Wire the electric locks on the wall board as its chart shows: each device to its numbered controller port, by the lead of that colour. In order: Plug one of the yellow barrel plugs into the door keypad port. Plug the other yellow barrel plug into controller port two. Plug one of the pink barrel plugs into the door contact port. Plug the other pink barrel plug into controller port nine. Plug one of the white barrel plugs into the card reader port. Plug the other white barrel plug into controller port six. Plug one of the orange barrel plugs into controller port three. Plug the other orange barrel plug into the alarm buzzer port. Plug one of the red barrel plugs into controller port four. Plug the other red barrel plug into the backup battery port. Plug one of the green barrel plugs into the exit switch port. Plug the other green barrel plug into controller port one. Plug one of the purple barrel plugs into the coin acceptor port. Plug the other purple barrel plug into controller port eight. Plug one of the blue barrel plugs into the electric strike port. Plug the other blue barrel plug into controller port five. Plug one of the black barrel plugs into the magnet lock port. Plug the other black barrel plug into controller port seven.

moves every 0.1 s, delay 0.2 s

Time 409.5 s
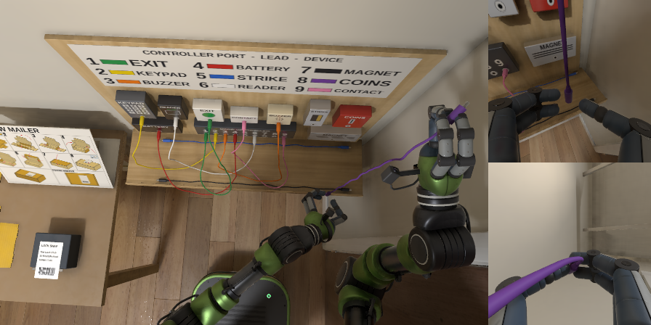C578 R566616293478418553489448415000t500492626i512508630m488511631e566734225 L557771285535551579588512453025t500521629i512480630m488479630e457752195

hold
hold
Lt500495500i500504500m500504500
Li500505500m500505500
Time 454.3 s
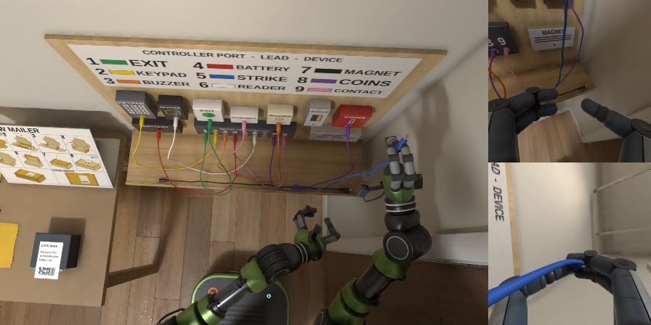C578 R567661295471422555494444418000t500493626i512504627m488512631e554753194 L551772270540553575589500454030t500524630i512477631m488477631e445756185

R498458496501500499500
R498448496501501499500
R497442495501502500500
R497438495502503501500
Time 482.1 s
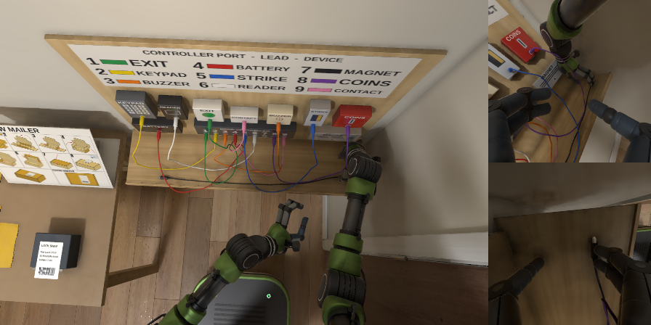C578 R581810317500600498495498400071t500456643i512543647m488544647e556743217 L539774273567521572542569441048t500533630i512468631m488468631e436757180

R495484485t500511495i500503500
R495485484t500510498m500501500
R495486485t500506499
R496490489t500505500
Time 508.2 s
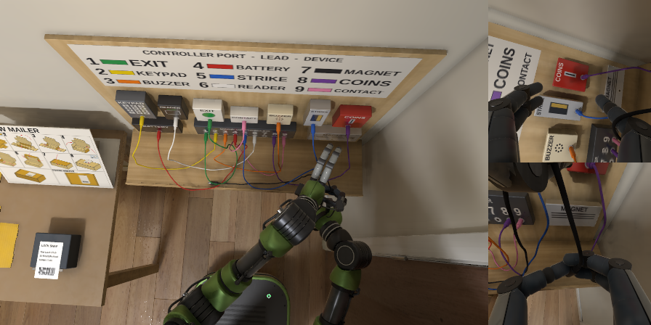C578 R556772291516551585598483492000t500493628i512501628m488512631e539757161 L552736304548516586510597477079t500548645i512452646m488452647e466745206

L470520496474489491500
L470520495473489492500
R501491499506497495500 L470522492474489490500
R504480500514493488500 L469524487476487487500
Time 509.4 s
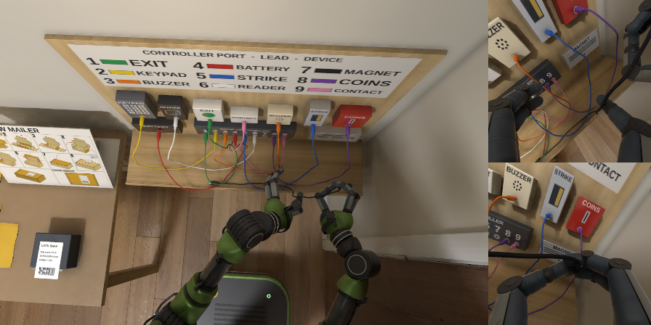C578 R562752293507501600583444495000t500492628i512501628m488512631e537757159 L525761288532554577573538443080t500549645i512452646m488452647e444755191

R508462503523495474500 L484517479490488484500t500491492i500510491m500510491
R507460503523497474500 L490509487494493490500t500489490i500512489m500512489
R507457503523500474500 Lt500487485i500513486m500513486
R506455503524502474500 Lt500488490i500511491m500511491
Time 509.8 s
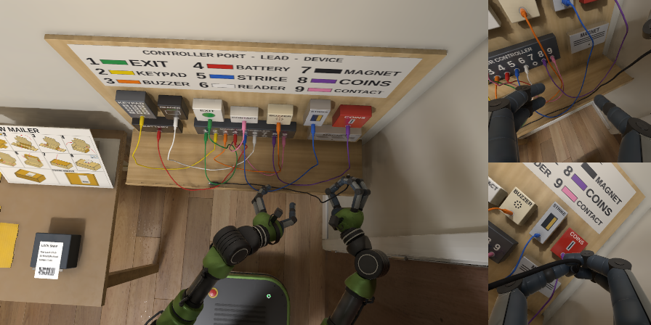C578 R564741294497477597566427484000t500492628i512501628m488512631e538757161 L519767281532557576586517452066t500543642i512459642m488460642e437757182

R505451503524505475500 Lt500489494i500511495m500510495
R504449503524507476500 Lt500501500i500499500m500498500
R502445503524509477500 Lt500496498i500503499m500503499
R501443503524510477500 Lt500498499i500501499m500501499
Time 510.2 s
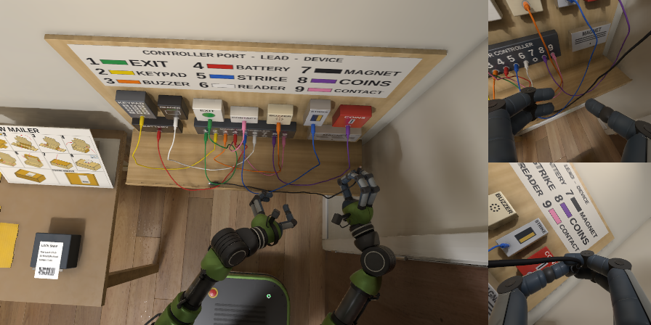C578 R567723295489450586538418458000t500492628i512501628m488512631e540758166 L519767280532557575587514453039t500529630i512473631m488473631e436757180

R501442502523511479500 L506501497t500495498i500504499m500504499
R501441502521510480500t500509496m500482487 L514502494500500498500t500496498i500503499m500503499
R501444501518509484500 L522503492500499497500i500503499m500503499
R501447501515507487500 L525503491500499496500t500501501i500500501m500500501
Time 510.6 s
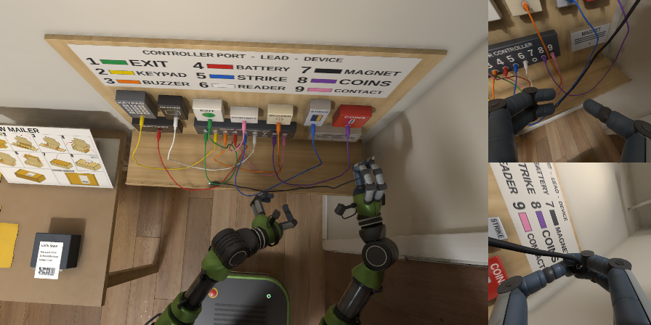C578 R567706296484434573515425436000t500492628i512501628m488511631e542758170 L520767280532557575587514453035t500526629i512474630m488474631e436757180

R500453499512505490500 L527504490500500496500t500499501i500501500m500501500
R500459499509503492500 L526504489500500496500t500501501i500500501m500500501
R499465498507502494500 L526504489500500496500t500498499i500502499m500502499
R499469498506501496500 L526503490499500496500t500500501i500501500m500501500
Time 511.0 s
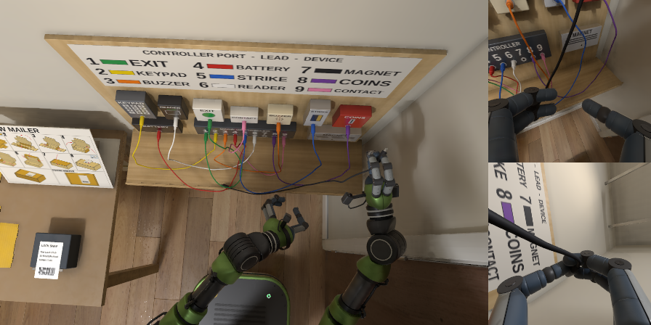C578 R567688297478425563499436423000t500492629i512500628m488511630e546757177 L529769277534556576588510453032t500525629i512476630m488476631e438757181

R499474498504501497500 L526503490499500496500t500498499i500502499m500502499
R499476498503500497500 L526503490500500496500t500500501i500500501m500500501
R499477498i500495496 L525504489500500496500
R499477498502499498500 L526503489500500496500
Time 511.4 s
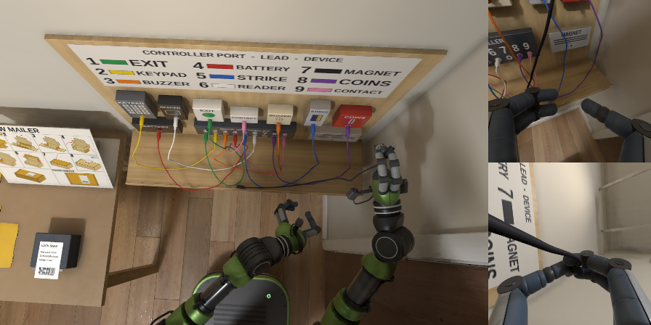C578 R567678296475423558494441419000t500492629i512500628m488511630e548756183 L538770274536555575588506454029t500524629i512477630m488477630e440757183

R499477498 L526503490500500496500
R499478498502499499500t500509496i500496497 L526503490500501496500m500501500
R498478498501499499500 L519503492
R498478497501499499500
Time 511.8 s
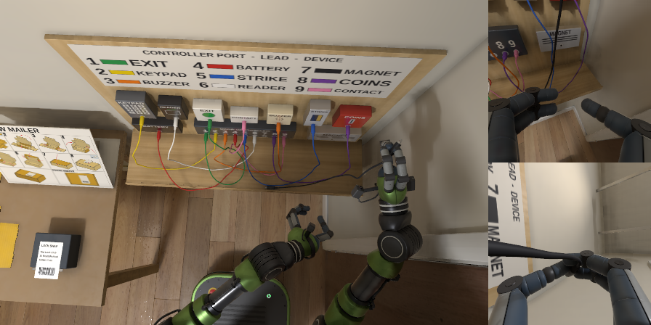C578 R567671296473422557494443418000t500492629i512500628m488511630e550755187 L547772271538553576589502454030t500524630i512477631m488476631e443756184

R498477497 L503500497500500499500
R498477497501500499500 L500499498
R498475497501500499500
R498473497
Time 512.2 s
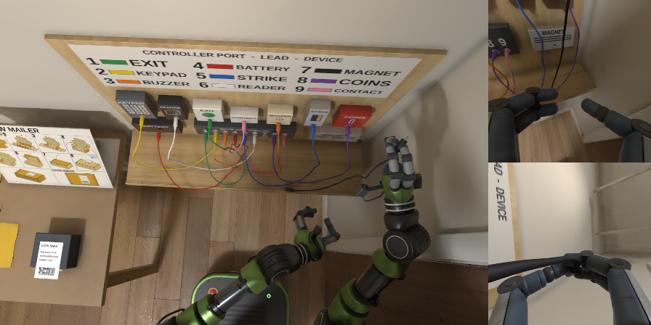C578 R567663295472422555494444417000t500492629i512500628m488511630e553754192 L551772270539553575589500453030t500524630i512477631m488477631e445756184

R498467497501500499500
R498460497
R497451496501501499500
R497444495501502500500
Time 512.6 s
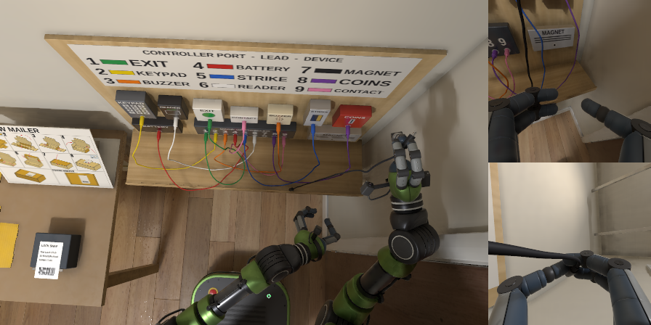C578 R567654295471421555494445417000t500492629i512500628m488511630e555752196 L551772270539553575589500453030t500524630i512477631m488477631e445756184

R497439495502503501500
R497436495502504502500
R496435495503504503500
R496436494503505503500
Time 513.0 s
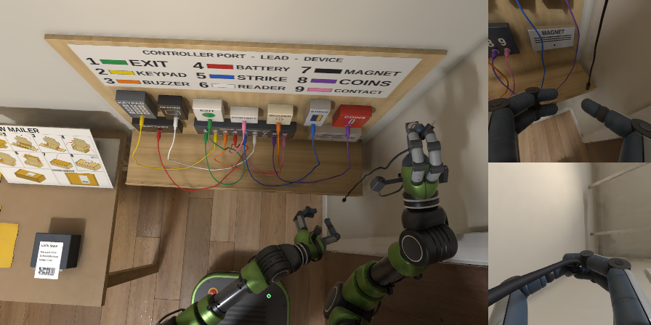C578 R567633294473420554491446416000t500492629i512500628m488511630e563744212 L551772270539553575589500453030t500524630i512477631m488477631e445756184

R497450495503504503500
R497471496
hold
hold
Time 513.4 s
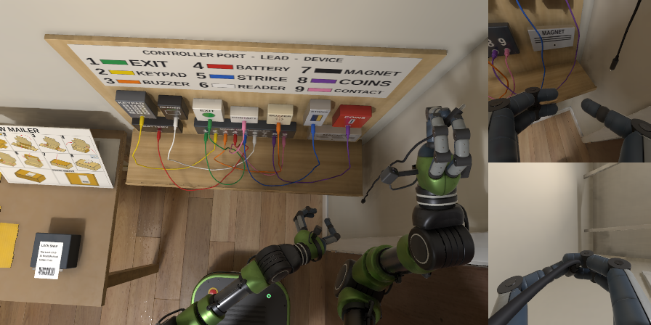C578 R566616293478418553489448415000t500492629i512500628m488511630e566735225 L551772270539553575589500453030t500524630i512477631m488477631e445756184

R499498498
hold
hold
hold
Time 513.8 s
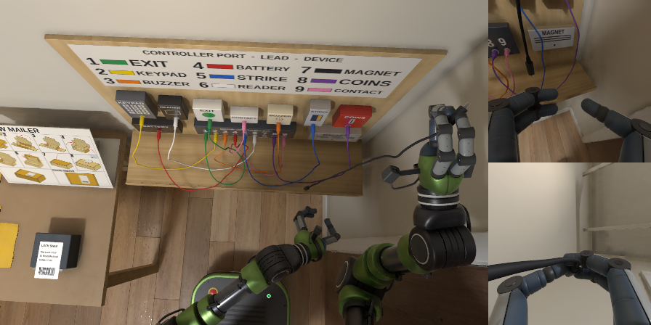C578 R566615293478418553489449415000t500492629i512500628m488511630e566734225 L551772270539553575589500453030t500524630i512477631m488477631e445756184

hold
hold
hold
hold
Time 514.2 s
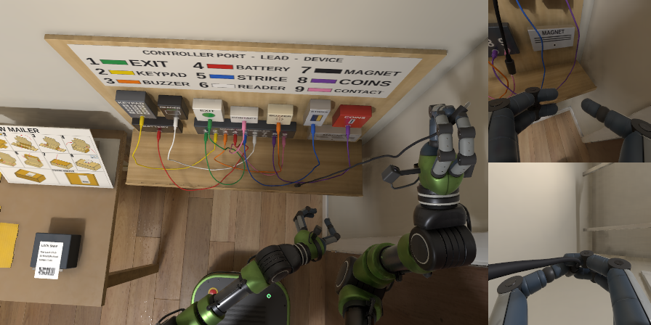C578 R566615293478418553489448415000t500492629i512500628m488511630e566734225 L551772270539553575589500453030t500524630i512477631m488477631e445756184

hold
hold
hold
hold
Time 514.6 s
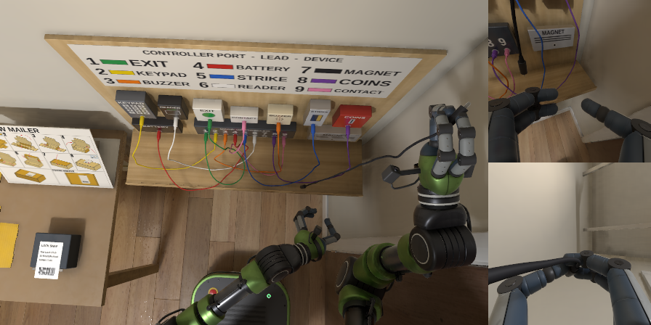C578 R566615293478418553489448415000t500492629i512500628m488511630e566734225 L551772270539553575589500453030t500524630i512477631m488477631e445756184

hold
hold
hold
hold
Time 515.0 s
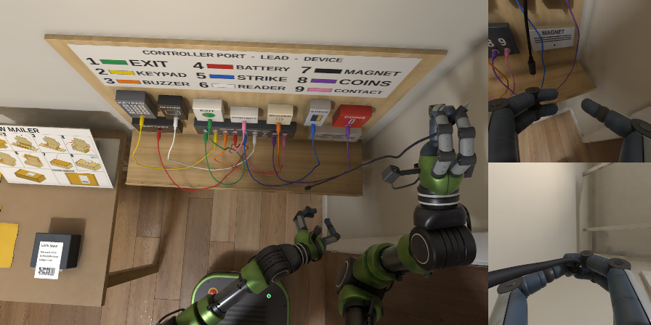C578 R566615293478418553489448415000t500492629i512500628m488511630e566734225 L551772270539553575589500453030t500524630i512477631m488477631e445756184

hold
hold
hold
hold
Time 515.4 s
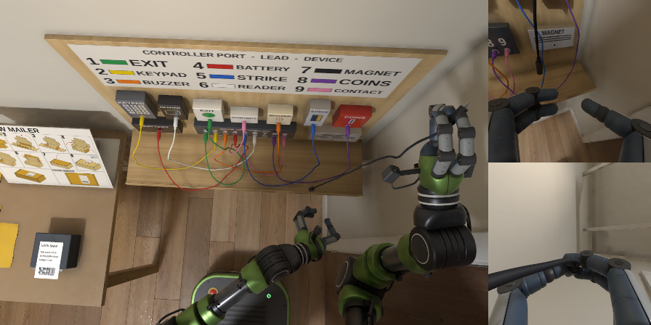C578 R566615293478418553489448415000t500492629i512500628m488511630e566734225 L551772270539553575589500453030t500524630i512477631m488477631e445756184

hold
hold
hold
hold
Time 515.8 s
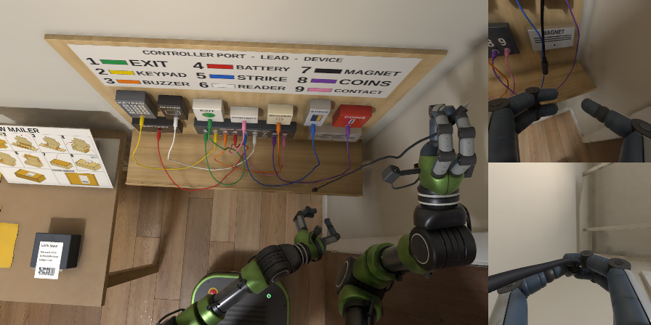C578 R566615293478418553489448415000t500492629i512500628m488511630e566734225 L551772270539553575589500453030t500524630i512477631m488477631e445756184

hold
hold
hold
hold
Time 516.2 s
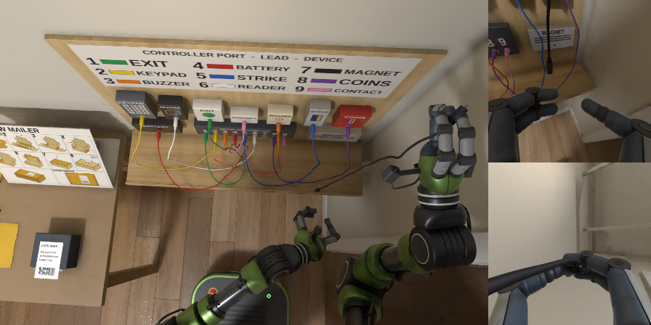C578 R566615293478418553489448415000t500492629i512500628m488511630e566734225 L551772270539553575589500453030t500524630i512477631m488477631e445756184

hold
hold
hold
hold
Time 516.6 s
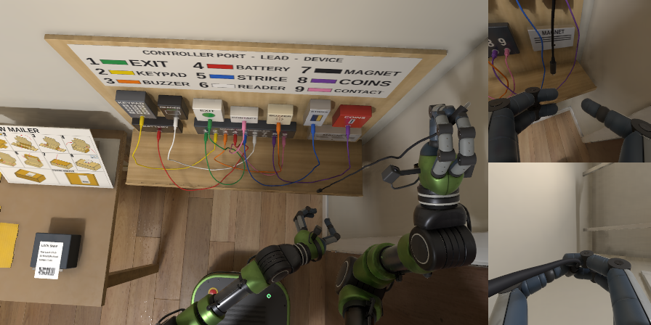C578 R566615293478418553489448415000t500492629i512500628m488511630e566734225 L551772270539553575589500453030t500524630i512477631m488477631e445756184

hold
hold
hold
hold
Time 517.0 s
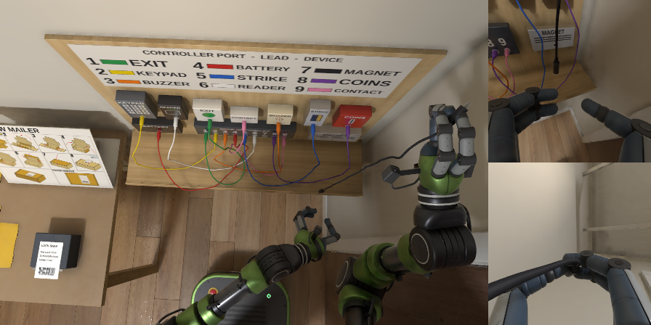C578 R566615293478418553489448415000t500492629i512500628m488511630e566734225 L551772270539553575589500453030t500524630i512477631m488477631e445756184

hold
hold
hold
hold
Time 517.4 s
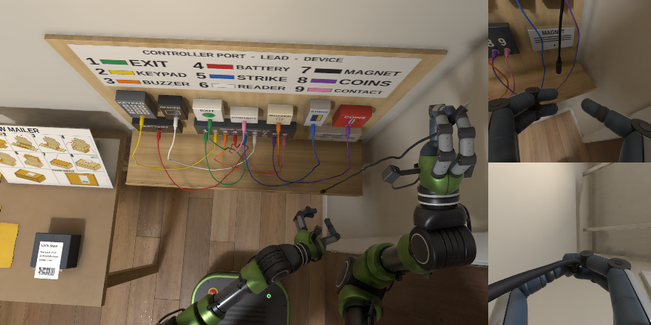C578 R566615293478418553489448415000t500492629i512500628m488511630e566734225 L551772270539553575589500453030t500524630i512477631m488477631e445756184

hold
Rt500510494m500483488
hold
hold
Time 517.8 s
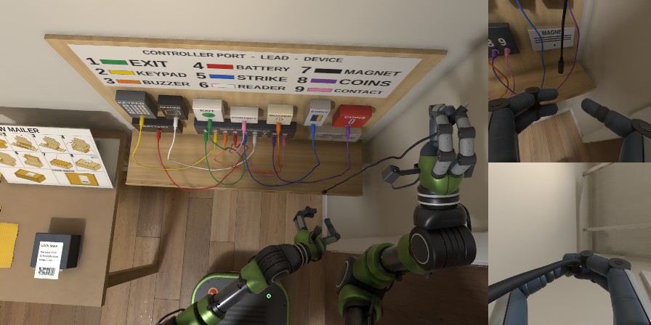C578 R566615293478418553489448415000t500492629i512500628m488511630e566734225 L551772270539553575589500453030t500524630i512477631m488477631e445756184

hold
hold
hold
hold
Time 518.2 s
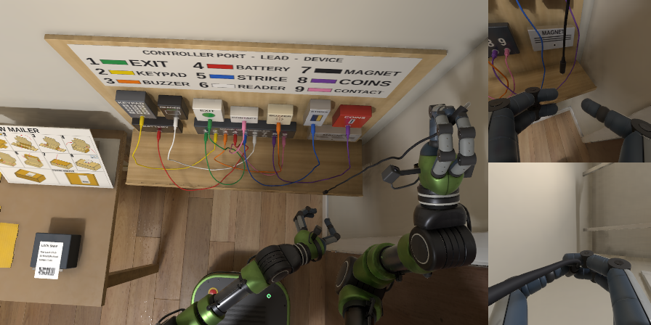C578 R566615293478418553489448415000t500492629i512500628m488511630e566734225 L551772270539553575589500453030t500524630i512477631m488477631e445756184

hold
hold
hold
hold
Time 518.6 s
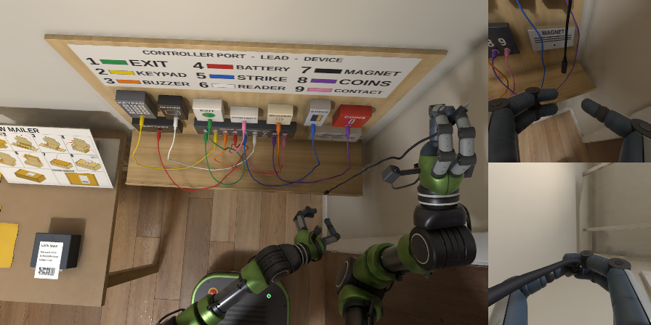C578 R566615293478418553489448415000t500492629i512500628m488511630e566734225 L551772270539553575589500453030t500524630i512477631m488477631e445756184

hold
hold
hold
hold
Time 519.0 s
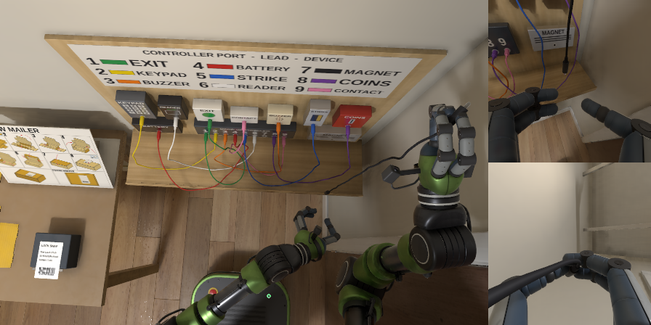C578 R566615293478418553489448415000t500492629i512500628m488511630e566734225 L551772270539553575589500453030t500524630i512477631m488477631e445756184

hold
hold
hold
hold
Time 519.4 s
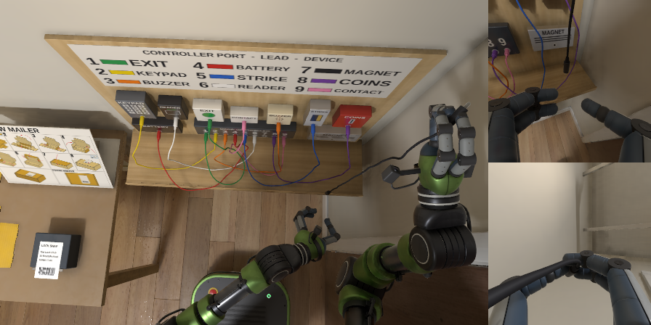C578 R566615293478418553489448415000t500492629i512500628m488511630e566734225 L551772270539553575589500453030t500524630i512477631m488477631e445756184

hold
hold
L502500507501500501500t500499500i500501500
L505500515502500502500
L507500521504500503500
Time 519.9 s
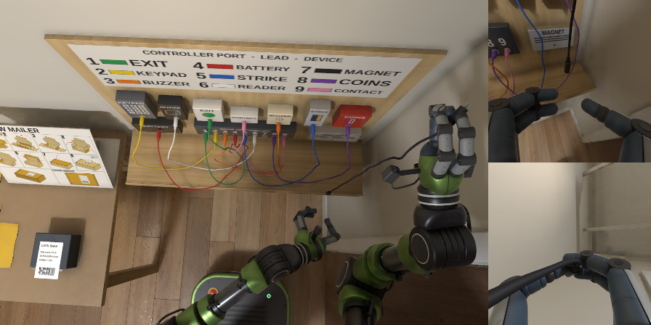C578 R566615293478418553489449415000t500492629i512500628m488511630e566734225 L551772270539553575589501453030t500524630i512477631m488477631e446756185

L508499523504500504500
L508499523504500504500
L508499522504500504500
L505500515
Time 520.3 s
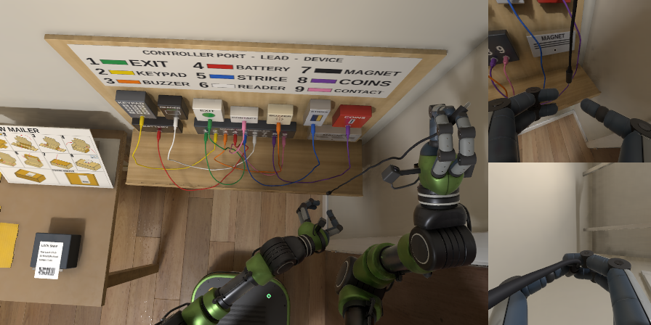C578 R566615293478418553489448415000t500492629i512500628m488511630e566734225 L554773277537551577588506454029t500523630i512478631m488477631e449755188

hold
hold
hold
hold
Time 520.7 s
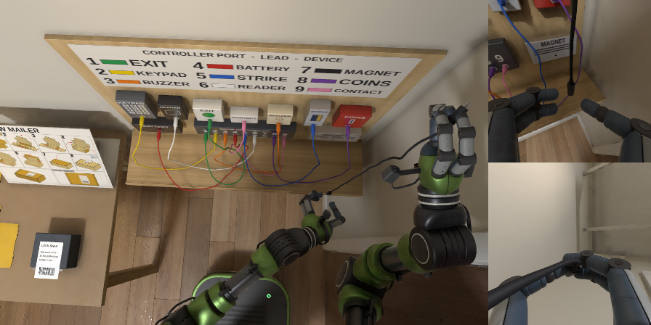C578 R566615293478418553489448415000t500492629i512500628m488511630e566734225 L556773282536550579588509454029t500523630i512478631m488477631e453753192

hold
L502498503501501500500t500498499i500501499m500502499
L504498506t500496498i500503498m500503498
L506498509501500501500t500499500i500501500m500501500
L507498510
L507498510501500501500
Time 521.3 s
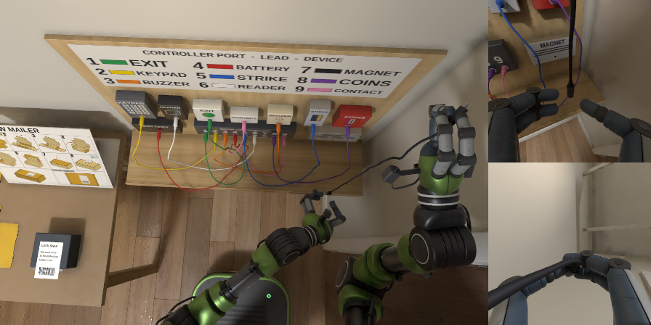C578 R566615293478418553489449415000t500492629i512500628m488511630e566734225 L557772284536550579588510453025t500521628i512479630m488479630e455752193

L507498510
hold
hold
hold
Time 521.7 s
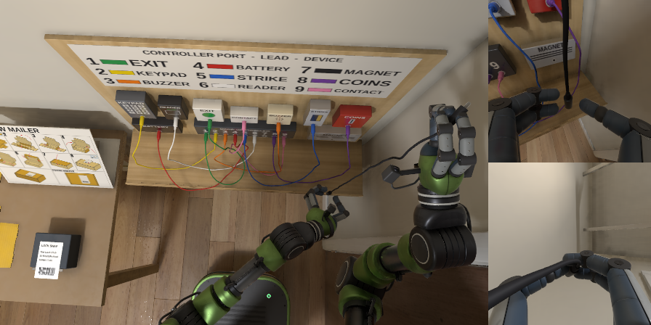C578 R566615293478418553489448415000t500492629i512500628m488511630e566734225 L559772287536550579588511453026t500522629i512479631m488479631e457751196

Lt500496500i500504500m500505500
Lt500495500i500505500
Lt500495500i500505500m500505500
Lt500495500i500505500m500505500
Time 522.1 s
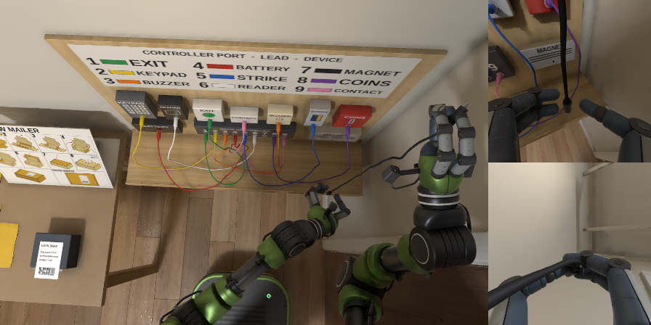C578 R566615293478418553489448415000t500492629i512500628m488511630e566734225 L560772288536549579588511453024t500521629i512479631m488479631e458751196

Lt500495500i500505500m500505500
Lt500495500i500505500m500505500
Lt500495500i500505500m500505500
Lt500495500i500505500m500506500
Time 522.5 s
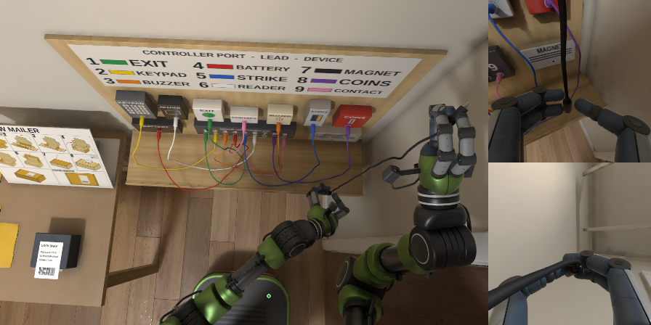C578 R566615293478418553489448415000t500492629i512500628m488511630e566734225 L560772288536549579588511453010t500513629i512486631m488487631e458751196

Lt500500499i500501499m500501499
Lt500494496i500504497m500505496
Lt500489491i500508494m500509493
Lt500485489i500511494m500512493
